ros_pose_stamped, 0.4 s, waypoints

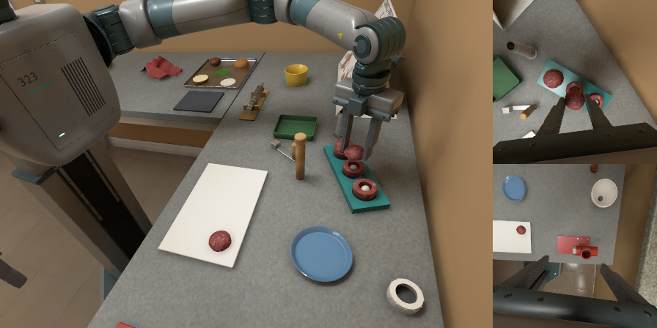R 462 -408 1182, 0 0 -100, 0 -100 0, 128. L 749 216 959, -1 -1 -100, 92 -39 0, 48. Base. Camera 760 -346 1420, -37 64 -67, 91 40 -12
right_pose: {position: {x: 0.4625, y: -0.4076, z: 1.1820}, orientation: {x: -1.000, y: 0.000, z: 0.001, w: 0.001}}
right_gripper: {position: 0.1280}
left_pose: {position: {x: 0.7492, y: 0.2156, z: 0.9591}, orientation: {x: 0.833, y: 0.553, z: -0.005, w: 0.000}}
left_gripper: {position: 0.0482}
base: {forward: 0.0000, left: 0.0000, turn_left: 0.000}

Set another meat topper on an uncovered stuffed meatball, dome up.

right_pose: {position: {x: 0.4625, y: -0.4078, z: 1.1819}, orientation: {x: -1.000, y: 0.000, z: 0.001, w: 0.000}}
left_pose: {position: {x: 0.7528, y: 0.2220, z: 0.9438}, orientation: {x: 0.833, y: 0.553, z: -0.001, w: 0.001}}
left_gripper: {position: 0.0444}
base: {forward: 0.0001, left: -0.0002, turn_left: 0.000}
